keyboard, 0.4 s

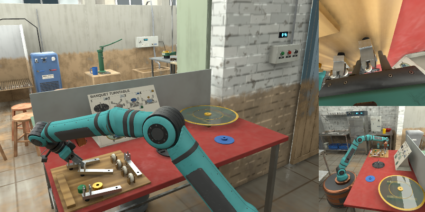R -379 594 1043, 54 78 32, -51 0 86, 37. Camera 626, -1 30 95, 100 3 0

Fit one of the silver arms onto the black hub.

> r1 x28
